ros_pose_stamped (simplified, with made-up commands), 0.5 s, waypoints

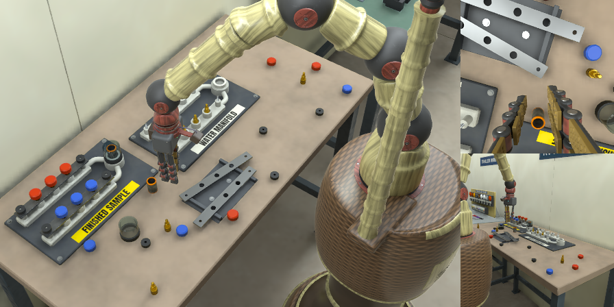R 482 360 992, 0 0 -100, -42 91 0, 30. Base. Camera -358 1042 2297, 44 -48 -76, -74 -67 0
pose: {position: {x: 0.4817, y: 0.3598, z: 0.9920}, orientation: {x: 0.217, y: -0.976, z: 0.002, w: 0.000}}
gripper: {position: 0.0299}
base: {forward: 0.0000, left: 0.0000, turn_left: 0.000}

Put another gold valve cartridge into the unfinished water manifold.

pose: {position: {x: 0.4135, y: 0.4531, z: 0.9611}, orientation: {x: 0.213, y: -0.977, z: -0.001, w: 0.003}}
gripper: {position: 0.0304}
base: {forward: -0.0001, left: 0.0000, turn_left: 0.000}
